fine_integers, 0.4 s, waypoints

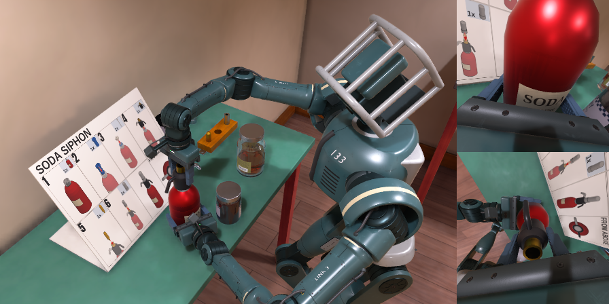R 525 -32 1049, 0 0 -100, 73 -69 0, 53. L 530 -41 880, 45 -88 -17, -89 -46 0, 93. Base. Camera 425 846 1914, -3 -75 -66, -100 4 0
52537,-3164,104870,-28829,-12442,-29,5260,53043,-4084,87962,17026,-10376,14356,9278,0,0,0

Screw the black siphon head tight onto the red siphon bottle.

52533,-3152,104669,-30045,-9139,-29,3997,53058,-4117,87934,17056,-10389,14319,7600,-13,-4,-1
